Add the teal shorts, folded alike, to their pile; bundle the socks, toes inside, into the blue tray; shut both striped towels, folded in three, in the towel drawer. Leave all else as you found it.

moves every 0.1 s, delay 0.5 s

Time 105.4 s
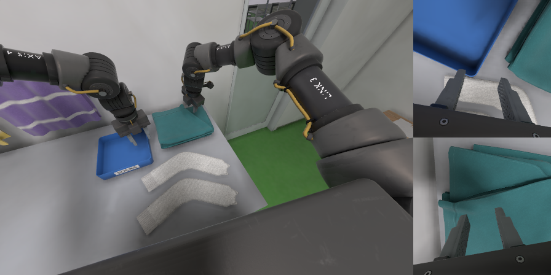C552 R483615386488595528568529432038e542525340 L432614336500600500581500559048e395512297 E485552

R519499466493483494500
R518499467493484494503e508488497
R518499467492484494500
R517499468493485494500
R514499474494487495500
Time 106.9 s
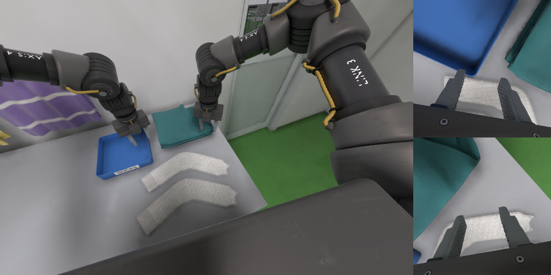C552 R502614351501600500598499478049e554514338 L432614336500600500581500559048e395512297 E485552

B448500501
B447500501
B452500501
B465500501
B482500500
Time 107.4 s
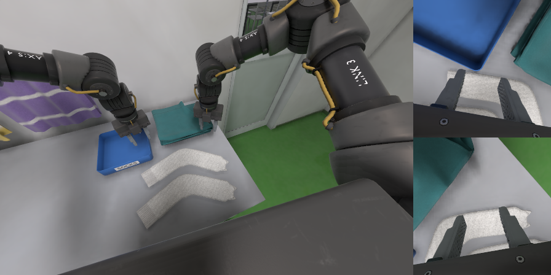C552 R502615350501600499598499478049e555514336 L432615335500600499581500559048e396512295 E485552

hold
hold
hold
hold
hold
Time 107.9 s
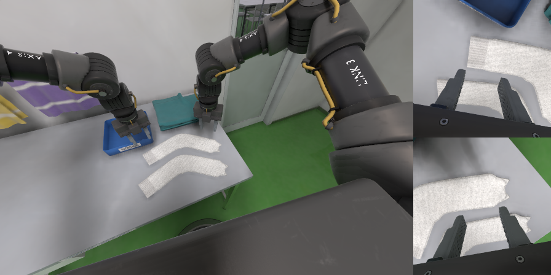C552 R502614352500600500598500478049e554514339 L432613336500600500581500559048e395512298 E485552

hold
hold
R500506501 L501506502
R500511500 L502511503
R500518500 L504518505
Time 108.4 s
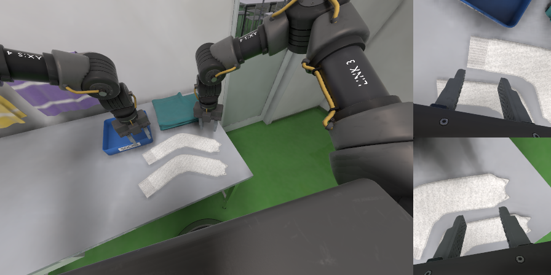C552 R502614352500600500598500478049e554514338 L432614336500600500581500559048e395512297 E485552

R499522500 L505523507e503522510
R499525500 L505527506e500528510
R499526501 L504527506
R500526500 L502526504
R500525500 L503526504
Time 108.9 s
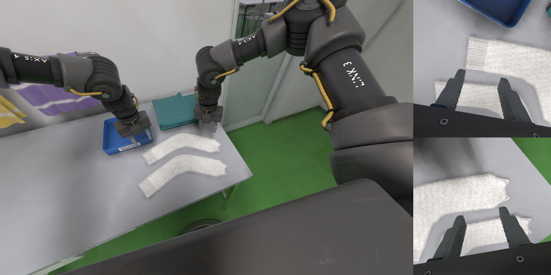C552 R502618352501600500598499478049e553517339 L433617337500600500581500559048e396515299 E485552

R500525500500501501500 L502526503
R500526500 L502526502
R500527500 L500527501
R500526500 L501526500
R500521500 L500521500
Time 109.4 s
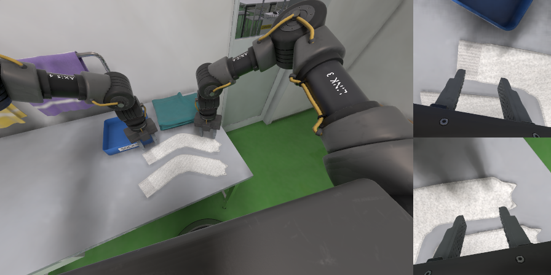C552 R502631352501600500598499478049e551526341 L435631340500600499581500559048e398527303 E485552

R500515499 L500515499
L500508500
hold
R500500500 L500500500500500500497
hold
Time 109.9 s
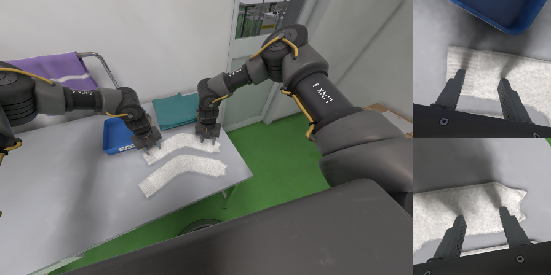C552 R502643352500600499597500478049e550536343 L435643340500600499581500559048e399537306 E485552

hold
hold
hold
hold
R500500500
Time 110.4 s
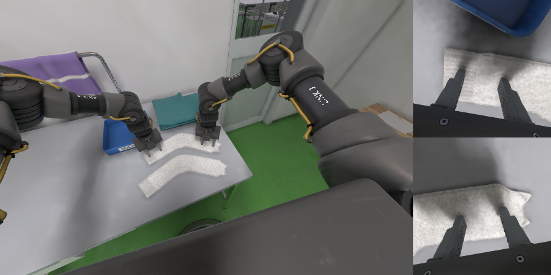C552 R501645352500600500597500478049e550537343 L435645340500600500581500559048e400538306 E485552

R500502500 L500501500500500500503
R500503500 L500502500
R500503500 L500503500
R500503500500500500497 L500503500500500500497
L500503500
R500503500 L500503500500500500490
hold
R500503500500500500496 L501503500500500500504
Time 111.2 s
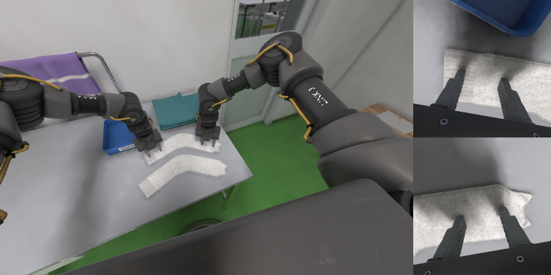C552 R501646352500600500597500478049e549538343 L435646340500600499581500559048e400539306 E485552

R499503500
R498503501500500500494 L502503501500500500496
R496503501 L503503502
R496503501500500500495 L503504502500500500492
R496503501 L503503502
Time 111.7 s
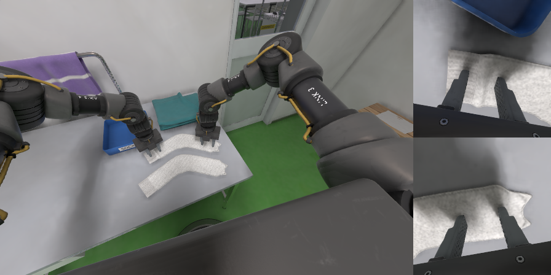C552 R501646352500600500597500478043e549538344 L435646341500600500581500559038e399539306 E485552

R497503501500500500495 L502503502499500500496
R496503501 L503503503
R496503501500500500495 L503503502500500500495
R496503501 L503503502
R497502501500500500495 L503503502500500500495
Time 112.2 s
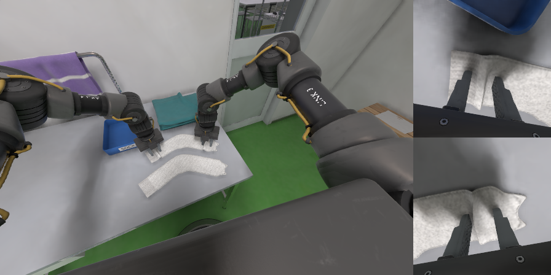C552 R500646352500600500597500477032e548538344 L436646341500600500581500559031e401539307 E485552

R496503501 L503504502
R496503501499500500495 L503503502500500500494
R496503501 L503503502
R496503501500500500494 L503504503500500500494
R495503501500500500494 L503503503499500499494
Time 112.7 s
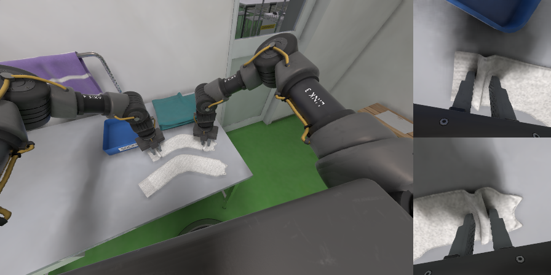C552 R499646353500600501597500477018e547538343 L437646342500600500581500559017e402539307 E485552

R496503501 L503503502
hold
R498503501 L501504501
L500504501500500500490
hold
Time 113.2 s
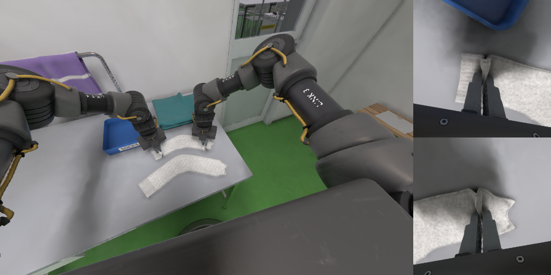C552 R497646353500600500597500477005e545539343 L439646343500600500581500559004e403540308 E485552

L500503500
hold
hold
R499495500 L500496500
R499487500 L500488500
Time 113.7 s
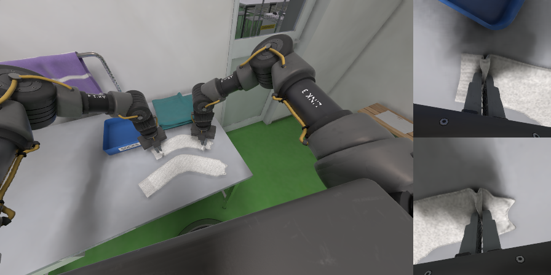C552 R496646353500600500597500477005e544539343 L439646344500600500581500559004e404540308 E485552

R499476501 L500477501
R500470500500499500500 L500470500
R501468499 L500468499
R500472499 L500472499500501501500
R500477500 L500477500
R500482499500499501500 L500482500500500500500
R501485496 L501485496500499500500
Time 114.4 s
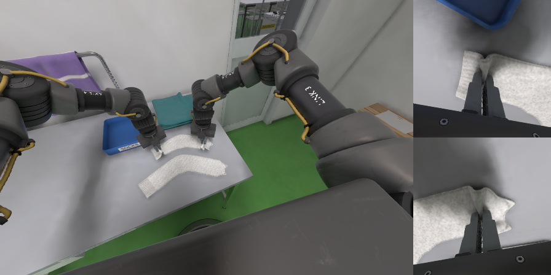C552 R496640353500600500597500477004e546533342 L439640343500600500580500559004e403534306 E485552

R502487492500498500500 L502487490500498500500
R503488486 L503488483500498500500
R503490481500498500500e503488497 L503489478500498500500e492488493
R503491477500498500500 L504491473500498500500e492488493
R504492474500498500500 L505492469499498500500
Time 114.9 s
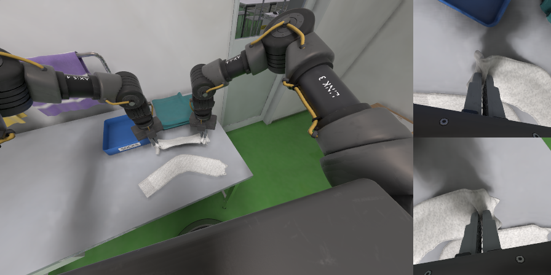C552 R496629353500600500598500479004e548527341 L439629343500600500581500559004e402528305 E485552

R505493470500498500500 L506494465499498500500
R505495469499498500500 L506496463499498500500
R505497473 L505497468
R503499480499499500500 L504498477500499500500
R502500489500499500500 L502500488500499500500
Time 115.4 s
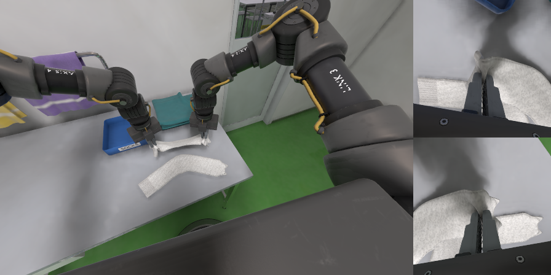C552 R498622344499600500598501482004e551520340 L441622333500600501579500562004e397521301 E485552

hold
L500500499
hold
hold
hold
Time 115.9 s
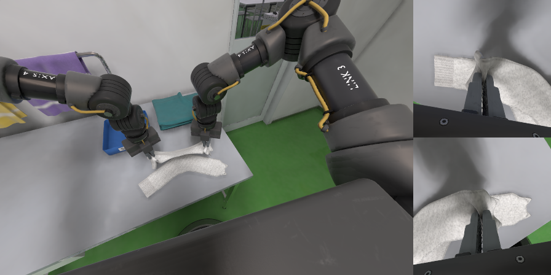C552 R499621332499600500599501484004e552519340 L443621319500600500577500564004e394520300 E485552

hold
hold
hold
hold
R499502499 L500502499498500502500
R499504498 L499504498495500505500
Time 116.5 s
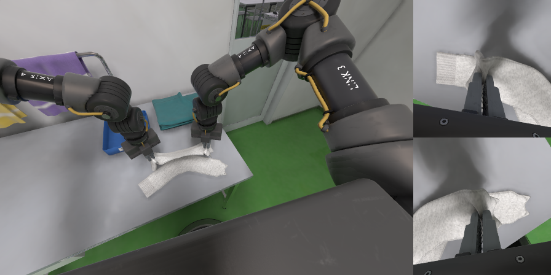C552 R500621332499600500599501485004e552519339 L443621318500600500577500564004e394520299 E485552

R498507496 L499507497492500509500
R498508495 L500508496490500512500
R499510494 L500509494489500513500
R499510494500501499500 L499510492489499513500
R500511492 L499511492490499511500
R500511492 L499511492492500510500
R501512491 L500511491494500508500e526510508
